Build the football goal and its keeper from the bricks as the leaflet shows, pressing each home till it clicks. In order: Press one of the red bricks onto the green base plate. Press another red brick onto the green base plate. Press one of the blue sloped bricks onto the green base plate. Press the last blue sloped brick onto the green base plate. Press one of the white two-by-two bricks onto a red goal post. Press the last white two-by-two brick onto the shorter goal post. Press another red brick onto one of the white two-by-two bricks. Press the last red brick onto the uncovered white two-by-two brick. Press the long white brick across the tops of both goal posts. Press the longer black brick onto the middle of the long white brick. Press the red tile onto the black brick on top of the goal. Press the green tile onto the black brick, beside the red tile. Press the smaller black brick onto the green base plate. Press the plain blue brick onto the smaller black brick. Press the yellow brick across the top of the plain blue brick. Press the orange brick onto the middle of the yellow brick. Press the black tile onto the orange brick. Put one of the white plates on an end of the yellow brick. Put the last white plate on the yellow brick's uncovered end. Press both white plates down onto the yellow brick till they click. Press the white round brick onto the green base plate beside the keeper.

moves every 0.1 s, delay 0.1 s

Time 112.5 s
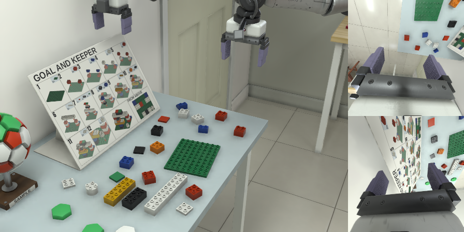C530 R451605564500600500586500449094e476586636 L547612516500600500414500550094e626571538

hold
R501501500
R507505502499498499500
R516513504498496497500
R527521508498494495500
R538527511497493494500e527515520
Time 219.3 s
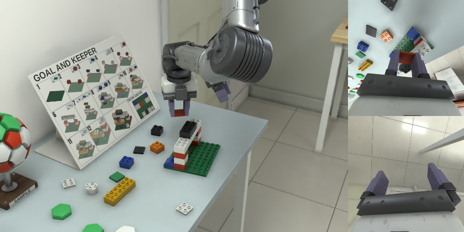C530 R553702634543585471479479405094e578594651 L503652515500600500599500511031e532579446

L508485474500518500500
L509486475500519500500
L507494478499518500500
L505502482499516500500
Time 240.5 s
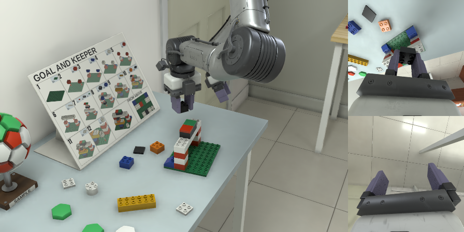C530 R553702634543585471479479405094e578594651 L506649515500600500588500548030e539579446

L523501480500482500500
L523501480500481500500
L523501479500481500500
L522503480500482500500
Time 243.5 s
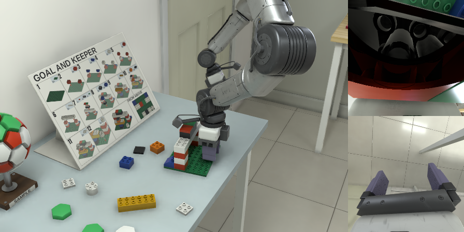C530 R553702634543585471479479405094e578594651 L525679498500600500534500594030e554577446

L500513500
hold
L500507500
hold
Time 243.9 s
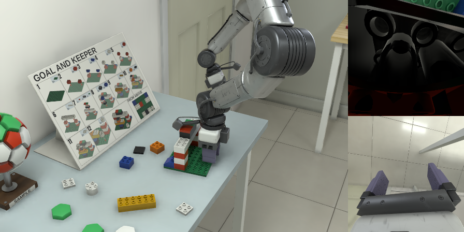C530 R553702634543585471479479405094e578594651 L525680498500600500534500594031e554578446

hold
L500503500
L500500500500500500510
L500500500500500500509
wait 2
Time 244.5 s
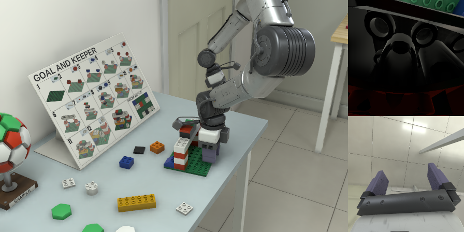C530 R553702634543585471479479405094e578594651 L525680498500600500534500594031e554577446

hold
hold
L500499500
L500494500
L500488500
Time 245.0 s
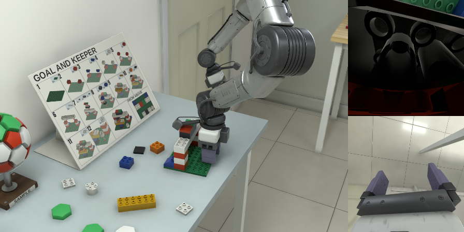C530 R553702634543585471479479405094e578594651 L525680498500600500534500594040e554577446

L500484500
L500485500
L500490500
hold
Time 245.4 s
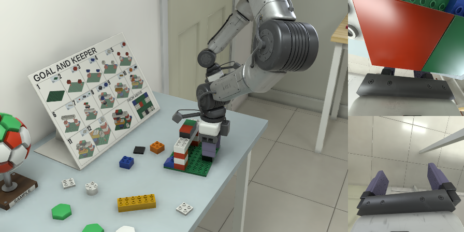C530 R553702634543585471479479405094e578594651 L525674498500600500534500594040e554574444

hold
L500501500500500500460
hold
hold
hold
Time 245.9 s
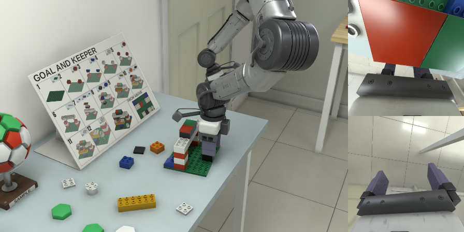C530 R553702634543585471479479405094e578594651 L525674498500600500534500594038e554573444

hold
hold
hold
hold
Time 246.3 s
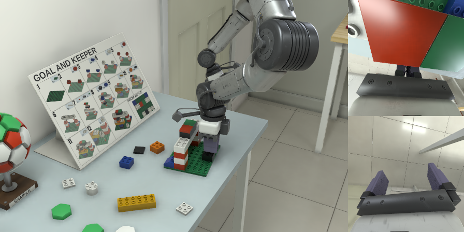C530 R553702634543585471479479405094e578594651 L525674498500600500534500594002e554573444

hold
L500503500
L500506500
L500508500
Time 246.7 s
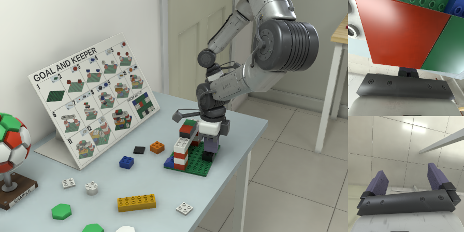C530 R553702634543585471479479405094e578594651 L525674498500600500534500594000e554574444

L500509500
L500510500
L500513500
L500514500
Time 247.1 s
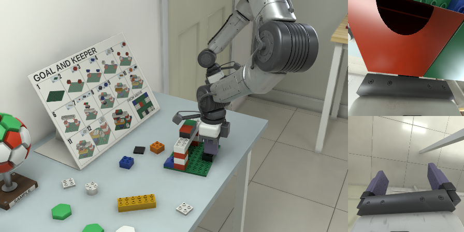C530 R553702633543585471479479405094e578594651 L525676498500600500534500594000e554575445

hold
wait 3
L500507500
L500501500
L500495500
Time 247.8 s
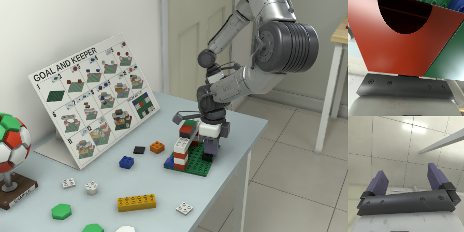C530 R553702634543585471479479405094e578595651 L525676498500600500534500594000e554575445

L500488500500500500540
L500477500500500500540
L500469500500500500540
L498462500500500500540
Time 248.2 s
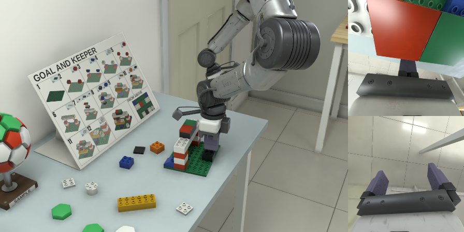C530 R553702634543585471479479405094e578594651 L525671498500600500534500594000e554571443

L494461499500500500540
L485467498
L475477497
L463488497500501500500
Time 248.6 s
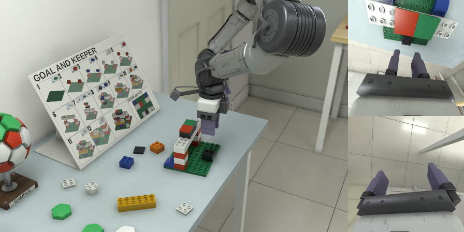C530 R553702634543585471479479405094e578594651 L523655498500600500534500594035e553562438

L455497496e480511502
L450501496
L449502495
L449503495
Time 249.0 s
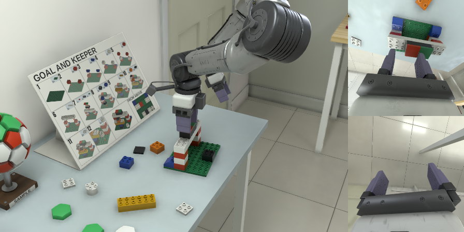C530 R553702634543585471479479405094e578594651 L505652496500600500535500594048e546565438

L449503495
L449503495500501500500
L450503495
L456507496
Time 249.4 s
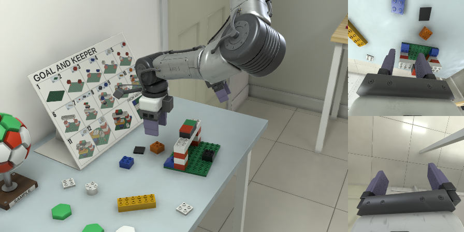C530 R553702634543585471479479405094e578594651 L483653494500600500536500593048e536573442

L462513497
L473523498
L483531498
L493535499
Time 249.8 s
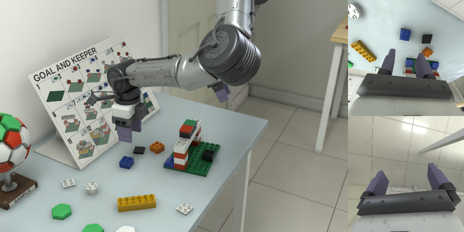C530 R553702634543585471479479405094e578594651 L467659493500600500536500593048e526581447

L499533500
L501525500
L500516500
L500507499
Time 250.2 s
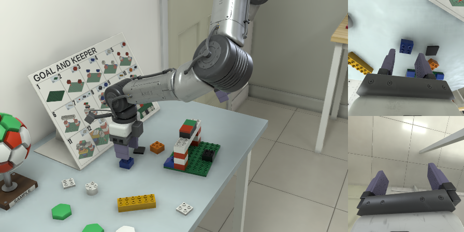C530 R553702634543585471479479405094e578594651 L465672493500600500536500593048e524587453

hold
hold
hold
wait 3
L501509500
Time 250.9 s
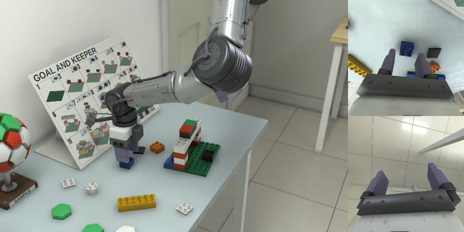C530 R553702634543585471479479405094e578594651 L465674493500600500536500593048e524588453

L502518500
L502519500
L501513500
L500506499
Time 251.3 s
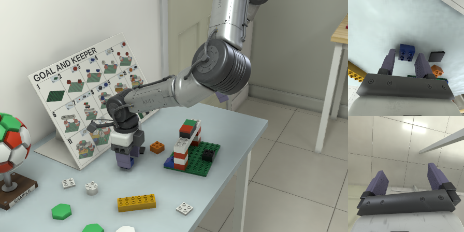C530 R553702634543585471479479405094e578594651 L465680493500600500536500593048e524590456

hold
L499500500
L499500500500500500460
L500500500500500500460
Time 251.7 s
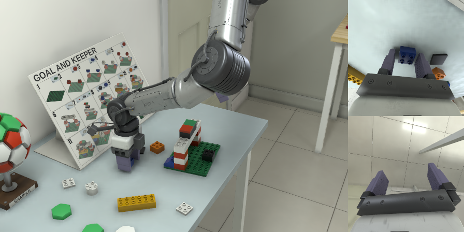C530 R553702634543585471479479405094e578594651 L465681492500600500536500593048e524591456

L500500500500500500460e497498498
hold
hold
L501500500500500500460
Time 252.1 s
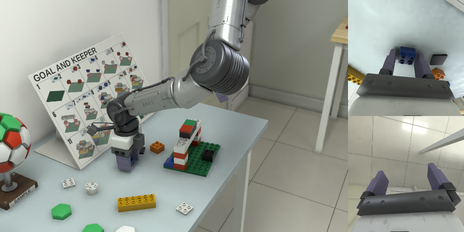C530 R553702634543585471479479405094e578594651 L465681492500600500536500593040e523590456

hold
hold
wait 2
L500496500
L500489500
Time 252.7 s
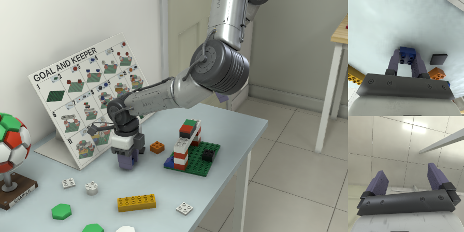C530 R553702634543585471479479405094e578594651 L465681492500600500536500593030e523590456

L499479500
L501470500
L506465500
L513465501
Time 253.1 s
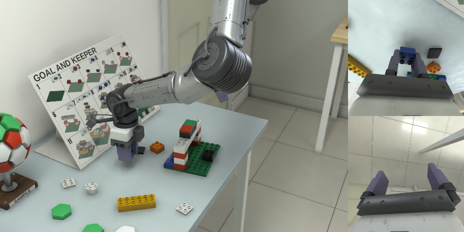C530 R553702634543585471479479405094e578594651 L465673493500600500536500593030e524587452

L523469502
L532475503
L541480504
L545483505
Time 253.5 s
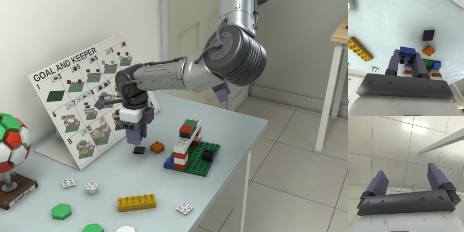C530 R553702634543585471479479405094e578594651 L474660493500600500536500593030e531579445

L546483505
L546483505
L545483504
L546484504500499500500
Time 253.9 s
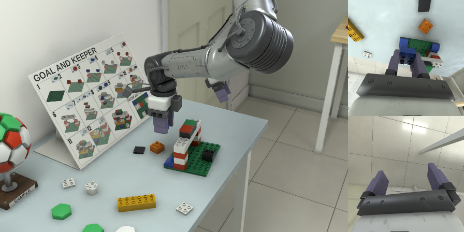C530 R553702634543585471479479405094e578594651 L494652495500600500536500593030e542569440

L546483504
L545484505
L541490504
L535498504
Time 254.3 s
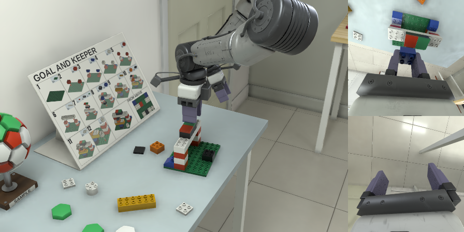C530 R553702634543585471479479405094e578594651 L513645497500600500535500594030e550558436

L526512503
L517526502
L508539501
L502545500
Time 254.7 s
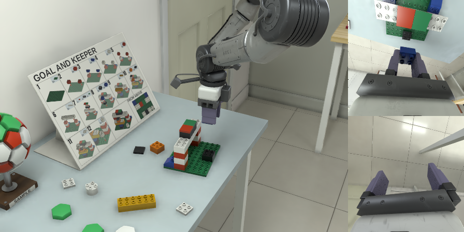C530 R553702634543585471479479405094e578594651 L525649498500600500535500594030e554558436

L500544500e498528513
L499537500
L499526500
L500517500
